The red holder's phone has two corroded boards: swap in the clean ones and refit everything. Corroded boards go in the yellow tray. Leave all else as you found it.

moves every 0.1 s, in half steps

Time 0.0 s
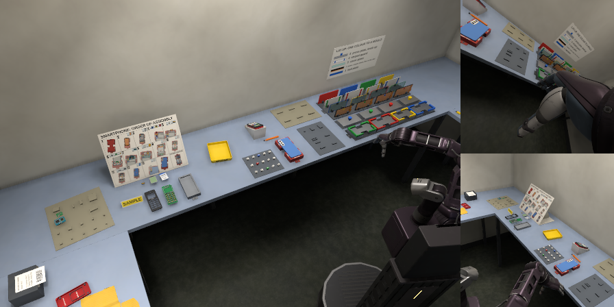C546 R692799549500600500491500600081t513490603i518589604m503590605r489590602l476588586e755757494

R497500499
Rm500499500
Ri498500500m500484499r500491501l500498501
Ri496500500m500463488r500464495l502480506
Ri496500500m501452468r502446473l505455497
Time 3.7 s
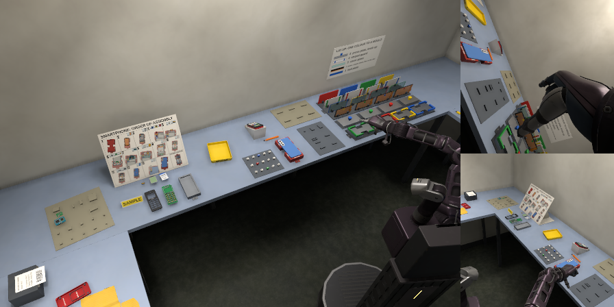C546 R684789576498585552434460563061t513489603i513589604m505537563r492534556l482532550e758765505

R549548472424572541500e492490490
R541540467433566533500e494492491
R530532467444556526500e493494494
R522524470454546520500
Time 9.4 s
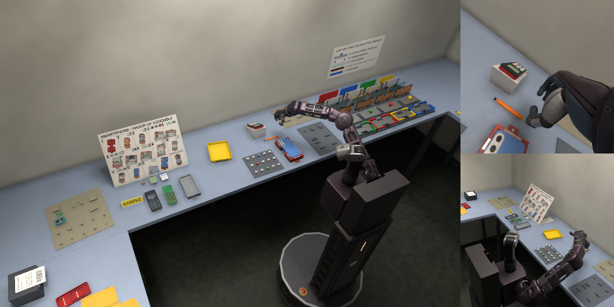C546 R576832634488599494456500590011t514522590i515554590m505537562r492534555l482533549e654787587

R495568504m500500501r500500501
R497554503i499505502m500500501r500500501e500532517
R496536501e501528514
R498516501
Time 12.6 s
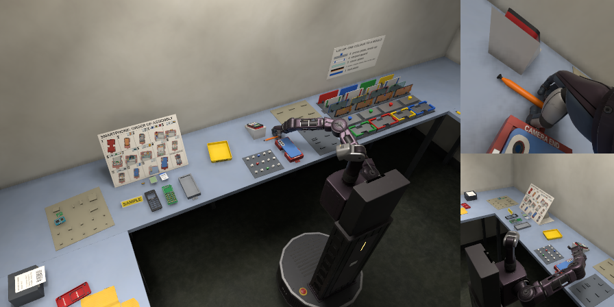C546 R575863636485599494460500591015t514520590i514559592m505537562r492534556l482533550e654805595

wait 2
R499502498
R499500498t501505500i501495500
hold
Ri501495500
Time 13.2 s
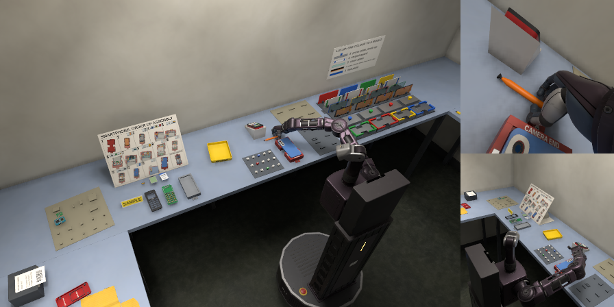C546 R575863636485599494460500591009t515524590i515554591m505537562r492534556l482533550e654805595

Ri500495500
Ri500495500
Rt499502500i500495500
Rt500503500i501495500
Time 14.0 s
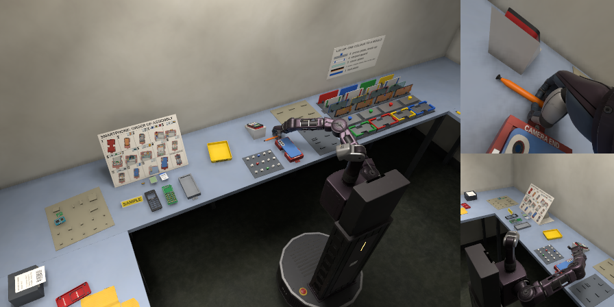C546 R575863636485599494460500592003t515526590i515547591m505537562r492534555l482533550e654805595

hold
Rt501505498i501496498m500500497l500500498
Ri501496499m500500497r500500498l500500498
Rr500500498
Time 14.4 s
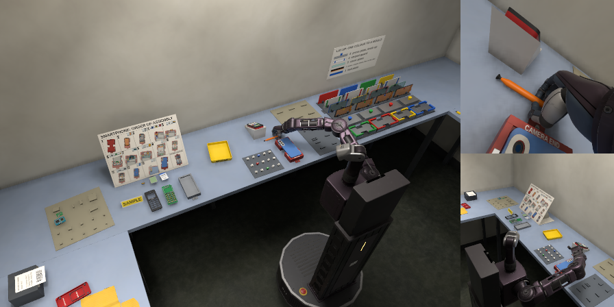C546 R575863636485599494460500591002t515527590i516547591m505537558r492534552l482533547e654805595

Rm500500497r500500498l501500498
R499496498
R499492498i500495498m500500497r500500498l500500498
R499486498
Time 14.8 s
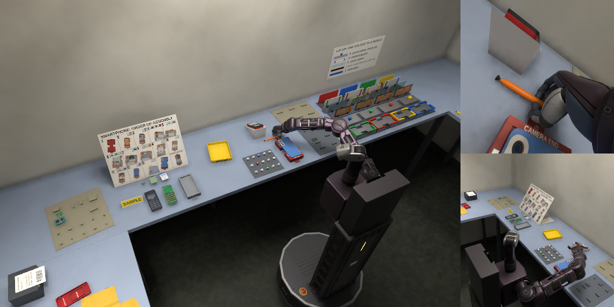C546 R575862636485599494460500591002t515527590i516547592m506537555r492533550l482533545e654805595

R499482498
R499472496t500506499m500501498r500501498l500501498e500482494
R499458498e502478493
R501442497e503472492
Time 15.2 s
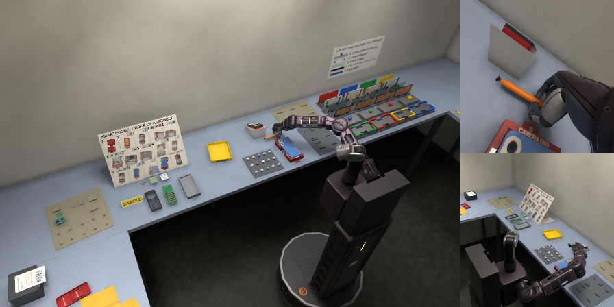C546 R575856636485599494460500591001t515528590i515547592m506538553r492534548l482534543e654802594

R506424498i501494497r500501499l500501499e507466491
R515420500
R527422504
R534438504507496495500r499501499
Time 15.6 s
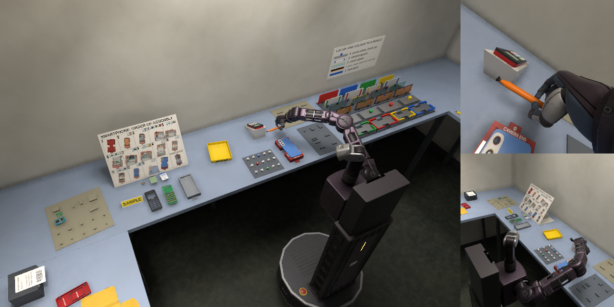C546 R579841637485599494460500591001t515528591i515546592m506538552r492535547l482535543e658796593

R529460502516490485500
R526476500525486477500
R528482500529486476500
R537482501529486476500e521466487
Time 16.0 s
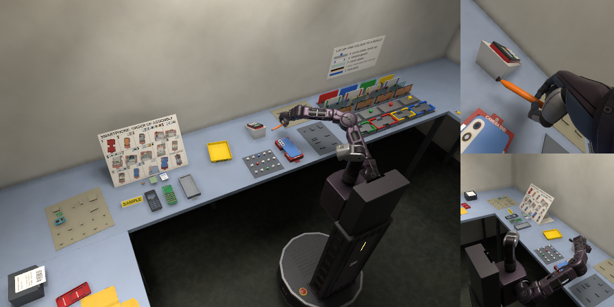C546 R585836638499600510451491587001t515528591i515546592m506538552r491536547l481535542e661790591

R545482504527484476500
R549480504528484474500
R551482504528484474500
R551482504529486476500
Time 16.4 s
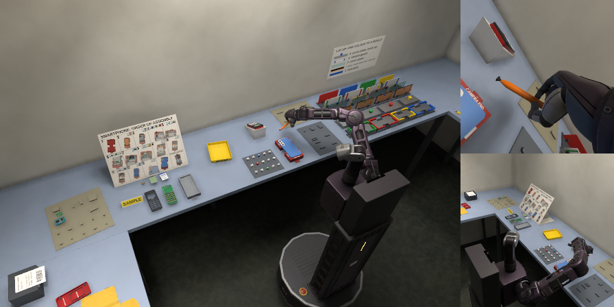C546 R596833640513595530440484578001t515528591i515546592m506538552r491536547l481535542e668785589

R552484505527486476500
R552484505527486476500
R551482504526484474500e545490495
R553482503527484476500e547496499
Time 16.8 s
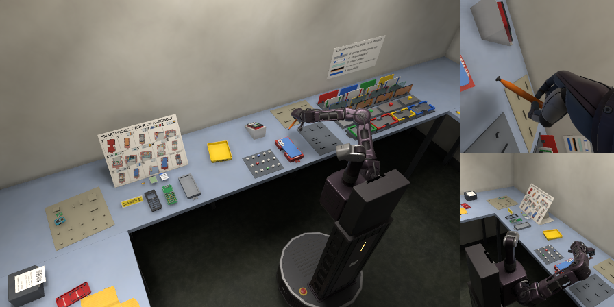C546 R606829642524584549429481568001t515528591i515546592m506538552r491536547l481535542e676781588

R553484505527484476500e549500500
R553484505527486476500e552508501
R552484505527486476500e552510501
R552484505527486476500e554512500
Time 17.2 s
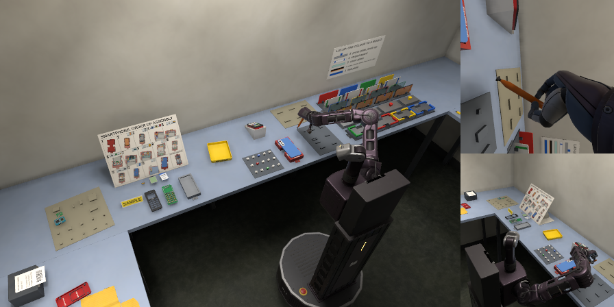C546 R617825644530569566420481556001t515528591i515546592m506538552r491536547l481535542e686782588

R552484505528484474500e556516500
R554486507528486474500e559520498
R554486507527486476500e561520495
R554486507527486476500e565526496
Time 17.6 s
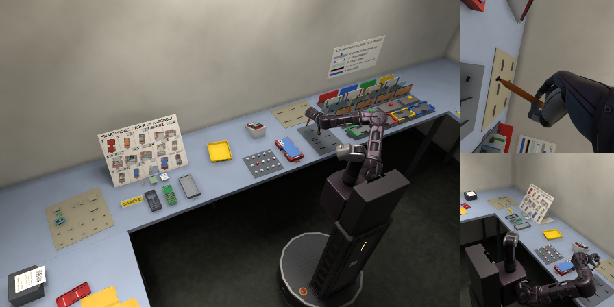C546 R628822646532549581412485544001t515528591i515546592m506538552r491536547l481535542e698786588

R553486505527484476500e567536495
R554486507527484476500e566542493
R554486507527484476500e569546490
R550486506527486476500e564546488
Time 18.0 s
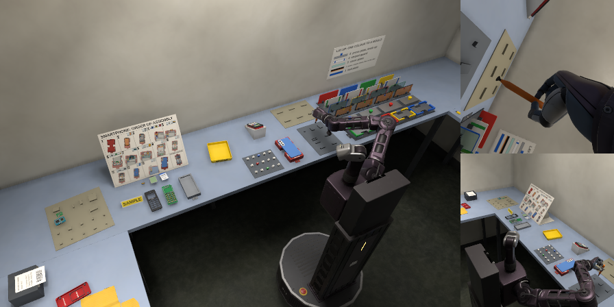C546 R639819648529528592405493532001t515528591i515546592m506538552r491536547l481535542e711793586

R543488507524488480500e557544486
R536490505519490484500
R529492503515492488500
R518494502510496492500
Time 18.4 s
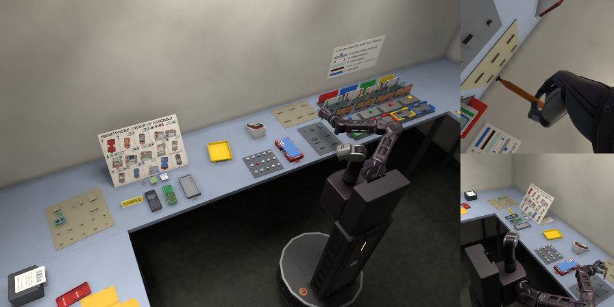C546 R646816650525513596403499525001t515528591i515546592m506538552r491536547l481535542e721800584

hold
hold
hold
B500502499
B499509497
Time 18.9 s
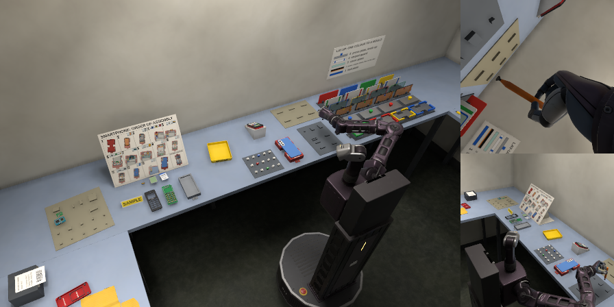C546 R647816650525512596403500525001t515528591i515546592m506538552r491536547l481535542e722801583

B498520495
B497532492
R493496494 B496542489
B495550486
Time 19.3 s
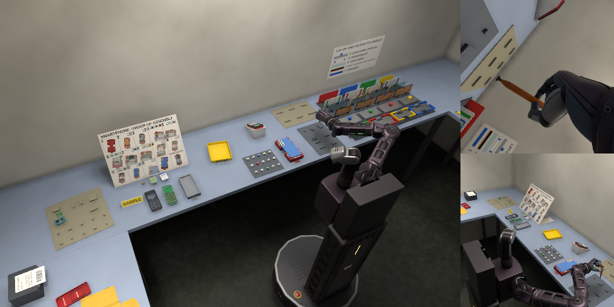C546 R640816644527512596404500527001t515528591i515546592m506538552r491536547l481535542e713801575

B495557484
B495563483
B494566482
B494568481
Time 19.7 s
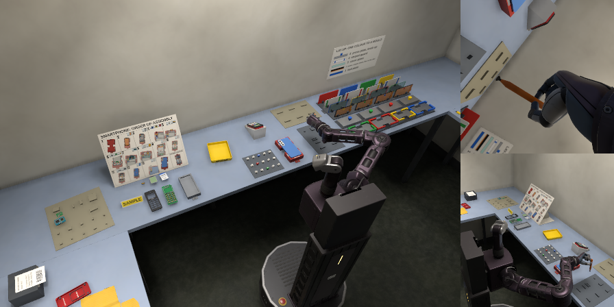C546 R625816631532512594405500532001t515528591i515546592m506538552r491536547l481535542e695801559

B494568481
B495567482
B495565483
B495558484
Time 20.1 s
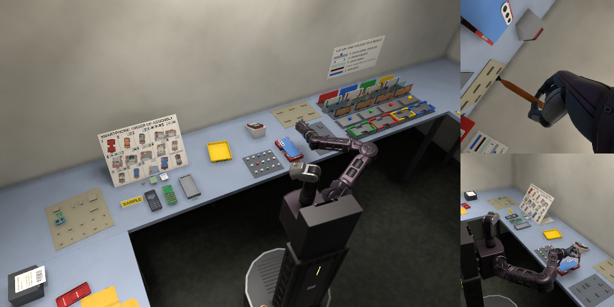C546 R607816617537512592407500537001t515528591i515546592m506538552r491536547l481535542e674801542

B495552485
B496543488
B497534491
B498524493
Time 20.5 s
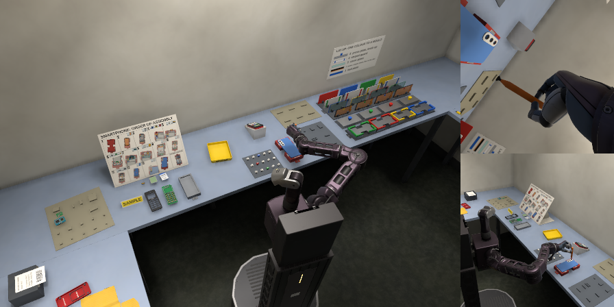C546 R596816609540512591409500540001t515528591i515546592m506538552r491536547l481535542e659801531

B499514496
hold
hold
hold
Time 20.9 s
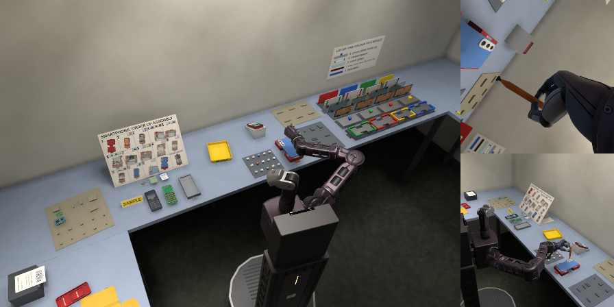C546 R594816608541512591409500541001t515528591i515546592m506538552r491536547l481535542e656801529

hold
hold
hold
hold
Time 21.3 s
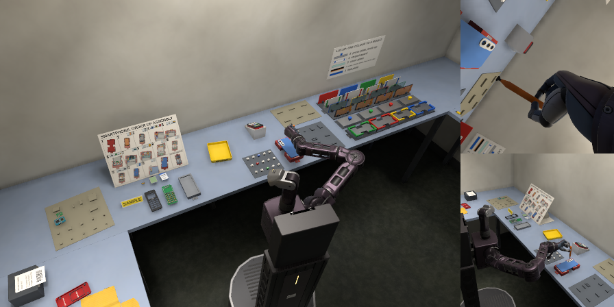C546 R594816608541512591409500541001t515528591i515546592m506538552r491536547l481535542e656801529

R497508499
R497518497499500503500t501507496i502493495
R494536496495500504500i502492495
R494548496494500507500t501508496i502491495
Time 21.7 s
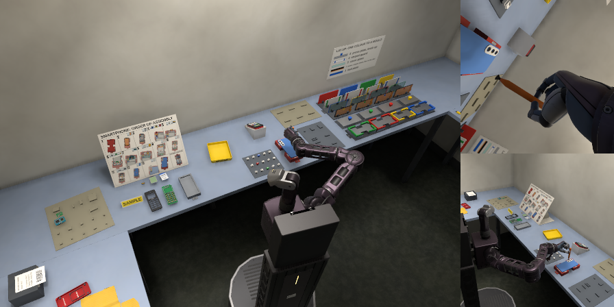C546 R593821607540514590409499541001t515528590i517546592m506538552r491536547l481535542e656802530

R495556498493500505500
R497554497e504536509
R497548499e504536509
R497538499t501507497i496494497e504524505
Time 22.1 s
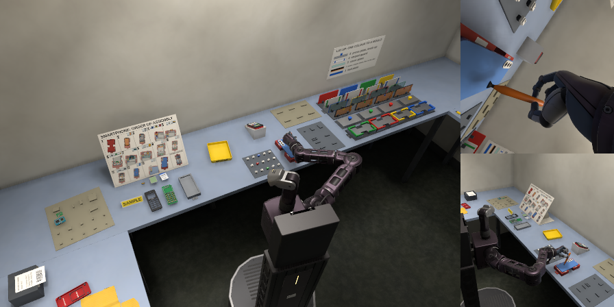C546 R593832607540517590409498541001t515528591i521545592m506538552r491536547l481535542e656809532

R497526499t502506497i496495497e500512504
R497518497t502505498i497496498m500500501r500500501l501500501e501508502
R499512498i499496498m500500502r500500502e503508501
R499512498t502506497i500495497l501499501e504504499
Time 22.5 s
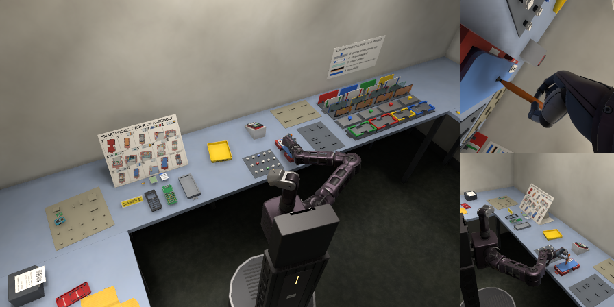C546 R593835607540517590409498541002t514528591i516546593m505538554r491536548l482535543e656810533

Rt502507497
R497504499i501493496m500500499r500500499
Rt502508496l500500499
Ri502492495
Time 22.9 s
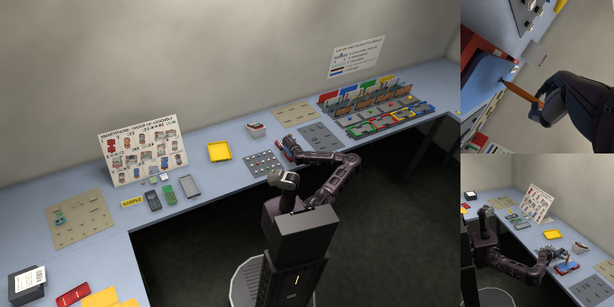C546 R593835607540517590409498541001t514528590i515546593m506538553r491535548l482534543e656811533

Rt503509496i502491494r500501499l500501499
hold
hold
R497496499t503508497
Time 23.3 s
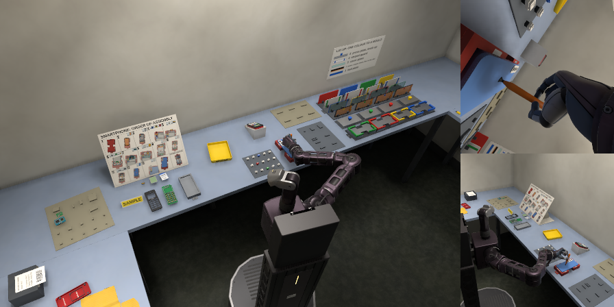C546 R593835607540517590409498541001t514528590i517546593m506538553r491536547l482535542e656810533

R497490499t503507497i501492495
R497488499
R497490499t501506498
hold
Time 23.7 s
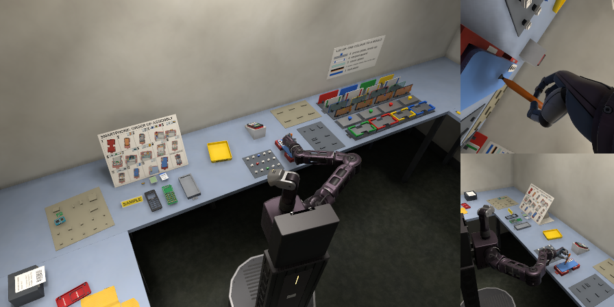C546 R593834607540517590409498541001t516528591i518546592m506538553r491536547l482535542e656810533

hold
Rt500506498i498495497
Rt500504498i498497498m500500501r500500501l500499501
Rm500500502r500499502l500499502
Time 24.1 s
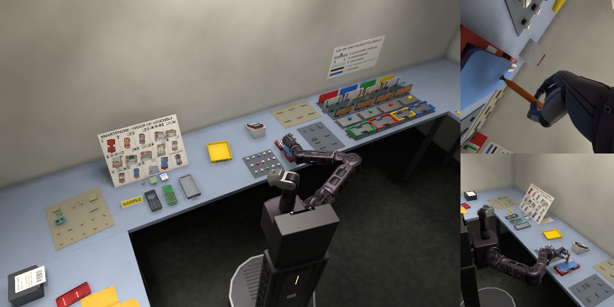C546 R593834607540517590409498541002t516527591i516546592m506538554r491536548l482535543e656810533

Rm500499503
Rr500499502l501499502
R499498498t500505498
R499496498
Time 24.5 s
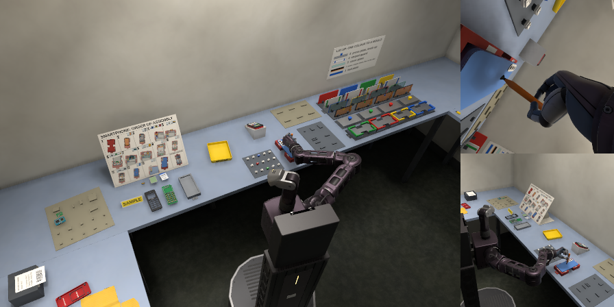C546 R593834607540517590409498541001t516527591i516546592m506537556r491535550l482534545e656810533

R498498501503500497500
R499504503505500491500
R497508503506500489500l500501500
R498510501
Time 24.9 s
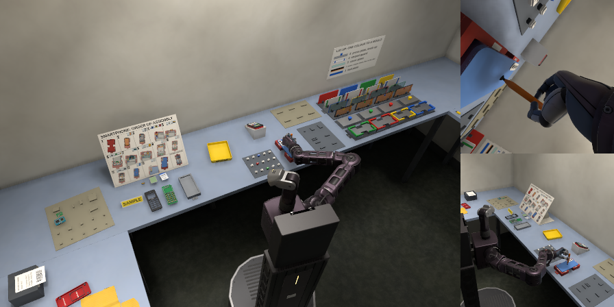C546 R593834608541512590409501541001t516528591i516546592m506537556r491535550l482534545e655810533

R497510499
R499510498
R499508498
Rt501506497i500495497m500501499r500500499l500500499
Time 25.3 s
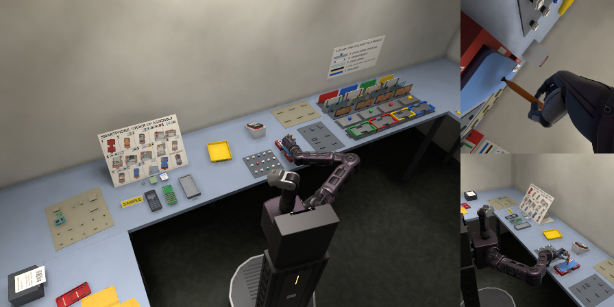C546 R593836608541512591409501541001t515528591i516546592m506537556r491535550l482534545e655811534

Ri501494497m500501498r500501498
Rt502507496l500500498
Rt502508496i501493496m500500498r500501498
Rt502509496i501492496l500501499
Ri502492495
hold
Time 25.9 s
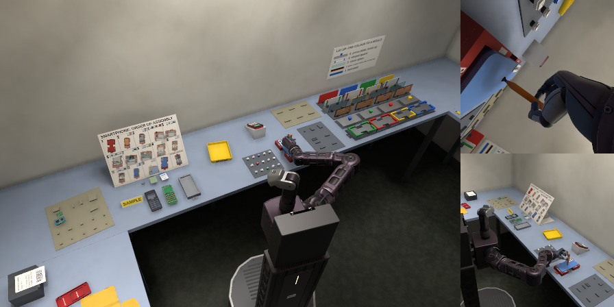C546 R593836608541512591409501541001t514528591i516546592m506537553r492536547l481535543e655811534

hold
R500496500
R500492500t502508496
R499490498t501507496i498492495
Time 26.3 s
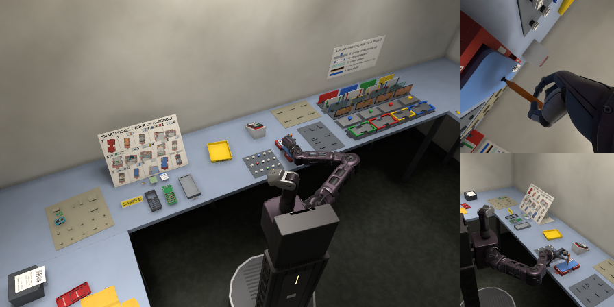C546 R593836608541512590409501541001t516528591i519546593m506537553r492536547l481535543e655811534

R499488498m500501499
Rt500507497i499493496
Ri501494497
Rt499507497
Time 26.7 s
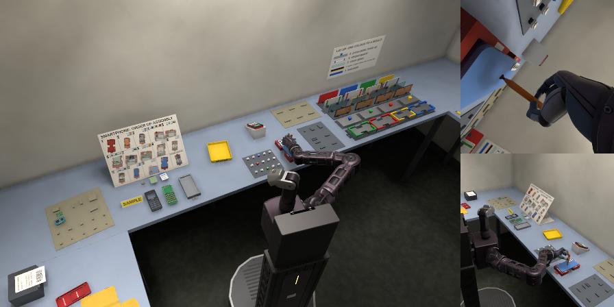C546 R593835608541512590409502541002t517528591i516546592m506538552r492536547l481535543e655811533

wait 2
R499498496
R499502496t499505498i501496498
Rt499502499i500499499
Rt500499500i500501500
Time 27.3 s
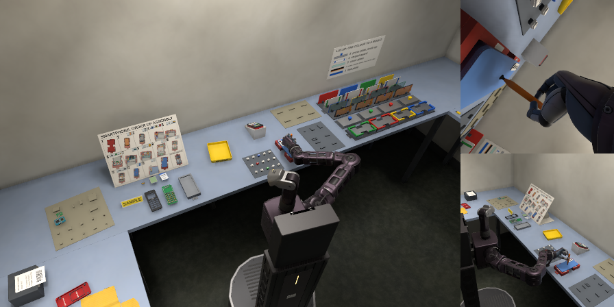C546 R593835608541512591409501541002t517528591i516546592m506538552r492536547l481535543e655811534

Rt501496500i500503500
Rt500494500i499505500
Rt499492500i499511499m500499504r500500501l501498502
Rt498496499i499509499m500499505r500497503l500499502
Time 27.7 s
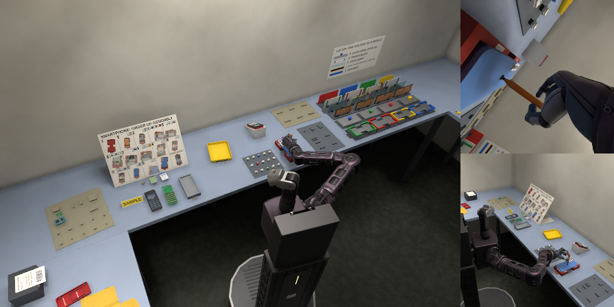C546 R593835608541512590409501541012t517521591i515554592m506538554r492536548l482534544e655811534

Rt498499500r500498505l500499504
Rt498496500i499506500m500500505r500499503l500499503
R495498493t498494500i499507500m500500505r500500502l501498503
R492496486r500500502l501499503
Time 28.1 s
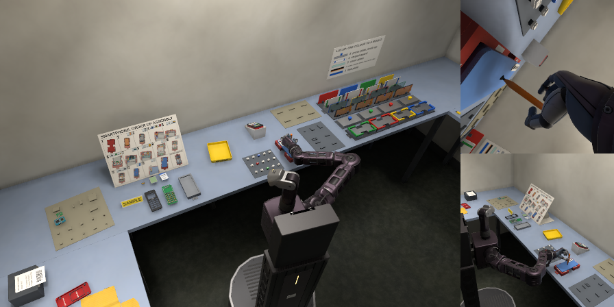C546 R592835607541512590409502541020t514517591i514562591m506537561r492534552l482533548e655811534

R489496478
R488496475r500500502
R491498482m500499501r500500502l500500501
R494498491
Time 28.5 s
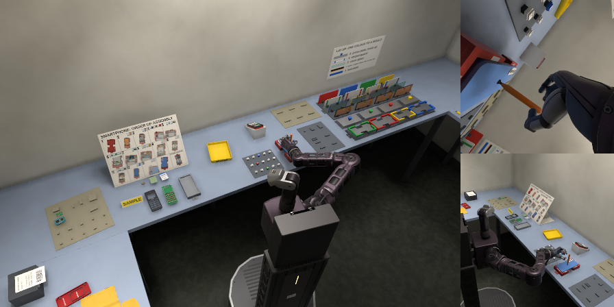C546 R591834604541512590409501541023t514515591i513564591m506537562r492534555l482533550e655810534

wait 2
Rt500500501i500501502
Rt500496506i500506508m499501509
Rt500488512i502515513m498511528
Rt502479512i504519511m499537540
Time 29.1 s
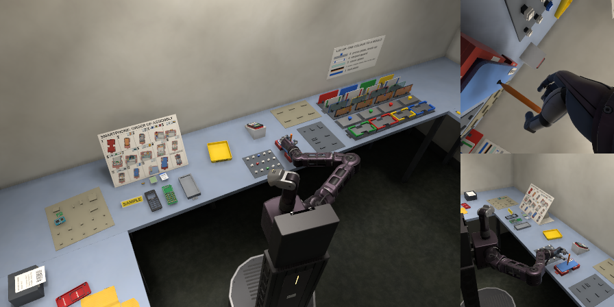C546 R591834604541512590409502541037t514508600i514576603m504540581r492534555l482532550e655810534

Rt500480507i506517505m500549533
Rt499487501m501542515
Rt498494499i503504499m502524502
Rm501509499
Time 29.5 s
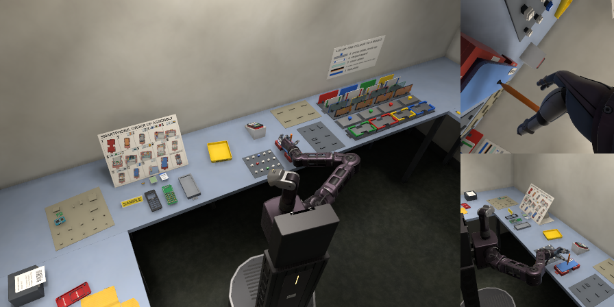C546 R591834604541512590409502541081t513491603i519588604m505588605r492534555l482532550e655810534

hold
hold
Rt500499500
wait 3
R497498499497500503500t500512501i500484501m500488500
R497496499494502507500
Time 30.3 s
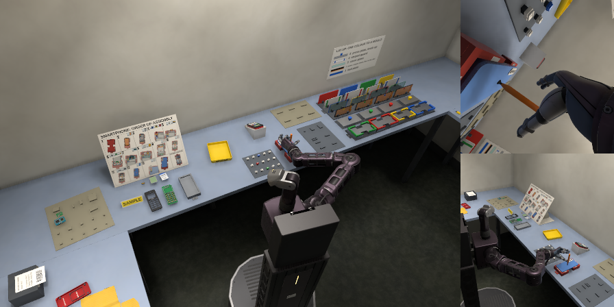C546 R591834604541513590409501541081t513491604i520586605m505587605r492534555l482532550e655810534

R498492501488504513500t500513501i500486501m500488500
R499490503481506518500t500512500i500489500m500488500e499482496
R501488504476508522500t500513500i500488500m500488500e500476494
R501488504475508525500t500512500i500489500m500488500
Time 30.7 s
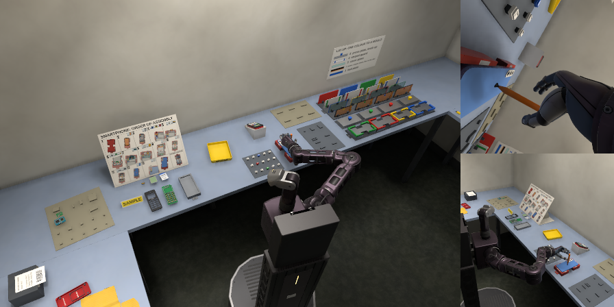C546 R591833604542528586411496545048t513508605i520567606m505570605r492534555l482532550e655807533

R501488504475508525500t500510500i500495500
R500488504477508524500t500503500i500497500m500495500
R501490504477508524500t500503500m500496500
R501490504476508527500i500497500m500499500
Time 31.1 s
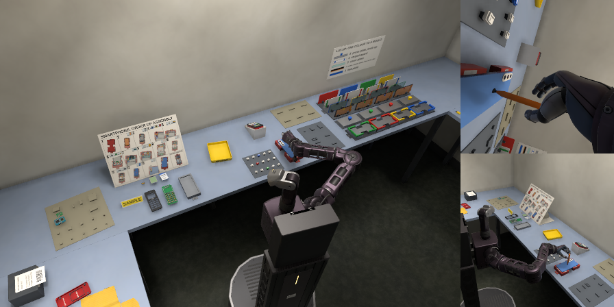C546 R591832605540548578415489551033t513516605i520561606m505562605r492534555l482532550e655805532

R501492504474508527500t500507499i500496499m500497499r500500499l500501499
R501492504474508527500t500502500i500499500m500499500r500500501l501500500
R501494504474508527500i500501500
R501494504474508527500r500500501l500500501
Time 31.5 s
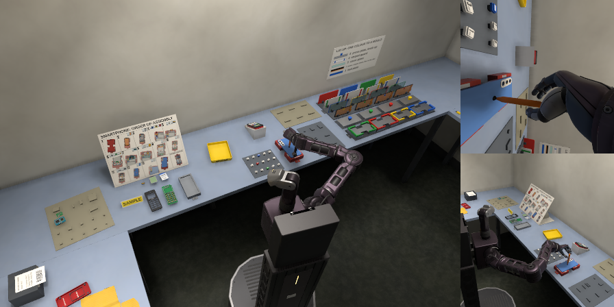C546 R592832606533568565420483558027t513520604i520559605m505560605r492534556l482533550e655804532

R501496504474508527500
R501496504474508527500t500499500
R501498504474508527500e499492498
R501498502474508526500
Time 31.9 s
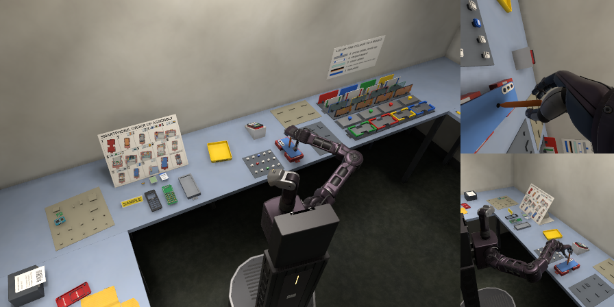C546 R592832606522584550427480566029t513518605i520560605m505560605r492534556l482533550e655803532

R503500501474508526500
R503500503474508527500
R503502503474508527500
R503502503475508525500
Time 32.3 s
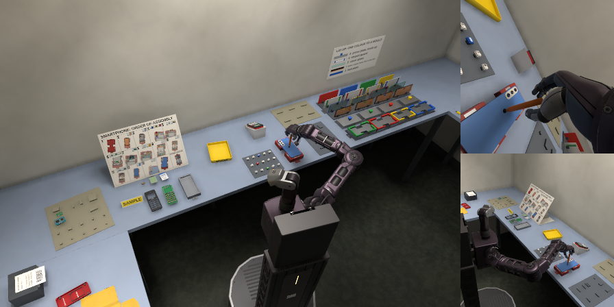C546 R592832606507594532435480573029t513518605i520560605m505560605r492534556l482533550e655803532

R503502501478508521500
R503502501480508521500
R500502500484506515500
R500502500491502510500
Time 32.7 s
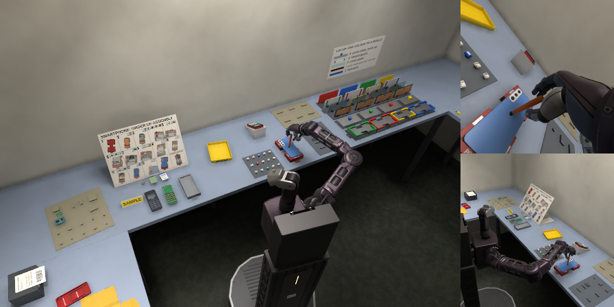C546 R593833607495598518441482579029t513518605i520560605m505560605r492534556l482533550e654804533

hold
R499500498499500503500
hold
hold
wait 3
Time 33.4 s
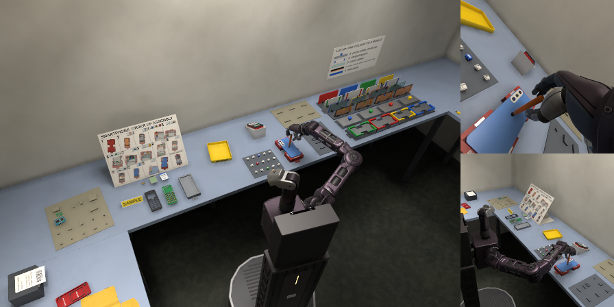C546 R593833607493598517442482579029t513518605i520560605m505560605r492534556l482533550e654805533

R499510498499502498500
R500522500t500501500
R500530500t500506499i500497499m500498499r500500499l501500499
R499530498t500504500i500496500m500496500r500500499
